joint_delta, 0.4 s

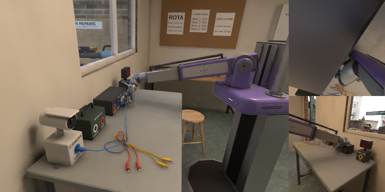R joints 30 75 206 52 -80 90, 746 -182 55, 62 78 -5, -15 6 -99, 0, tips 8 44 119, 15 65 123, 7 33 70, -8 29 64, -17 31 56. Torso joints 674. Base. Camera 733 864 514, -13 -92 -37, -99 13 3

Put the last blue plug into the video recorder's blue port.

R503488487526542434500t499499500i500501500m500500500r499500500l501500500 B500500500
